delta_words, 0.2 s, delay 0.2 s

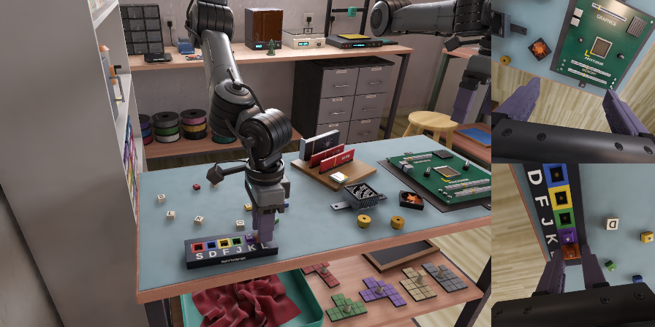R 34 432 490, 0 100 0, -24 0 97, 27. L 499 255 666, 0 100 0, 90 0 43, 94. Base. Camera 472, 0 50 87, 100 0 0

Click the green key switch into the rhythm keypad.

R right 21 up 12 away 49 ccw 19 L right 0 B500500500
